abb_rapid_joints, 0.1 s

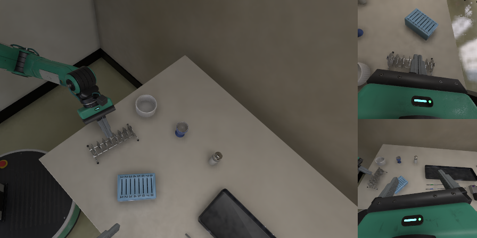R joints 21 38 15 129 -113 85 -19, 549 -326 353, 75 48 -45, 62 -75 23, 110. L joints 19 25 -30 121 -130 78 -18, 509 49 110, 30 -65 -70, -91 -42 -1, 0. Torso joints 662. Camera 541 -312 960, 24 40 -88, 96 -20 18
T_ROB_R: MoveAbsJ [21.3,38.4,14.8,129.4,-112.6,85.0,-18.6], vmax, fine, tool0;
T_ROB_R: g_MoveTo 110.0;
T_ROB_L: MoveAbsJ [19.0,24.6,-30.2,121.2,-129.5,77.6,-17.9], vmax, fine, tool0;
T_ROB_L: g_MoveTo 0.0;
Set_torso [661.8];

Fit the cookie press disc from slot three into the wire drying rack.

T_ROB_L: MoveAbsJ [18.5,24.7,-30.4,120.8,-129.7,76.8,-18.5], vmax, fine, tool0;
